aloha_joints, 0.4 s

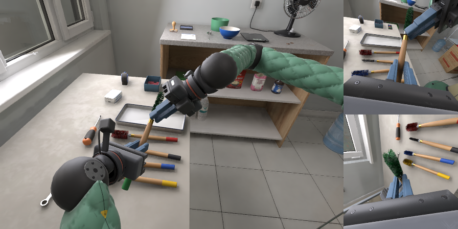R joints 88 46 -77 120 -126 77 -41, 797 -109 252, 71 18 -68, -59 -37 -72, 11. L joints 71 33 -62 91 -57 63 -54, 821 -35 199, -17 -89 -42, -98 18 0, 16. Torso joints 491. Camera 680 308 577, 14 -79 -59, -98 -20 4
[1.235, 0.573, -1.086, 1.594, -0.994, 1.097, -0.940, 0.15, 1.544, 0.806, -1.335, 2.100, -2.203, 1.338, -0.722, 0.10, 0.491]

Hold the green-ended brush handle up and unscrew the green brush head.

[1.226, 0.570, -1.076, 1.593, -0.999, 1.100, -0.943, 0.00, 1.449, 0.877, -1.319, 2.182, -2.459, 1.131, -0.877, 0.00, 0.493]
